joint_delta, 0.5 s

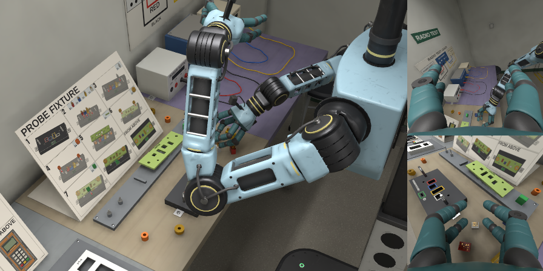R joints 22 41 -59 118 24 -37 109, 450 -2 62, 54 63 -56, 76 -65 0, 27, tips 19 -21 131, 19 22 131, -19 22 131, -19 -22 131. L joints 52 28 -3 127 -82 81 -104, 380 63 520, 22 -96 -18, -96 -17 -24, 112, tips 19 66 131, 19 -66 131, -19 -66 131, -19 66 131. Torso joints 710. Base. Camera -65 999 1080, 36 -65 -67, -87 -49 0

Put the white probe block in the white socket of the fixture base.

R482487494461484535490499t500500500i500500500r500500500 B500500500
